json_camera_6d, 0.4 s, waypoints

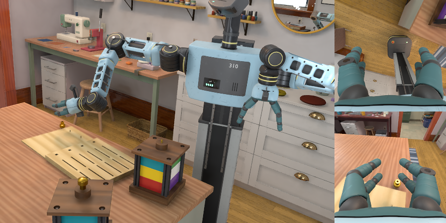R -481 -17 1589, -85 10 52, 48 -30 83, 36, tips 18 -26 131, 19 26 131, -19 26 131, -19 -26 131. L 310 33 1183, -8 93 36, -96 -18 24, 112, tips 19 66 131, 19 -66 131, -19 -66 131, -19 66 131. Base. Camera 712, 8 -93 -36
{"right": {"position": [-0.481, -0.017, 1.589], "rotation": [-0.239, -0.949, -0.203, 0.476, -0.297, 0.828], "gripper": 0.036, "thumb": [0.018, -0.026, 0.131], "index": [0.019, 0.026, 0.131], "middle": [-0.019, 0.026, 0.131], "ring": [-0.019, -0.026, 0.131]}, "left": {"position": [0.310, 0.033, 1.183], "rotation": [-0.285, 0.329, -0.900, -0.955, -0.176, 0.238], "gripper": 0.112, "thumb": [0.019, 0.066, 0.131], "index": [0.019, -0.066, 0.131], "middle": [-0.019, -0.066, 0.131], "ring": [-0.019, 0.066, 0.131]}, "base": [0.000, 0.000, 0.000]}

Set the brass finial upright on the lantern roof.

{"right": {"position": [-0.481, 0.008, 1.629], "rotation": [-0.131, -0.962, -0.238, 0.526, -0.271, 0.806], "gripper": 0.036, "thumb": [0.018, -0.025, 0.131], "index": [0.019, 0.027, 0.131], "middle": [-0.019, 0.026, 0.131], "ring": [-0.019, -0.026, 0.132]}, "left": {"position": [0.310, 0.033, 1.183], "rotation": [-0.285, 0.328, -0.901, -0.955, -0.176, 0.238], "gripper": 0.112, "thumb": [0.019, 0.066, 0.131], "index": [0.019, -0.066, 0.131], "middle": [-0.019, -0.066, 0.131], "ring": [-0.019, 0.066, 0.131]}, "base": [0.000, 0.000, 0.000]}
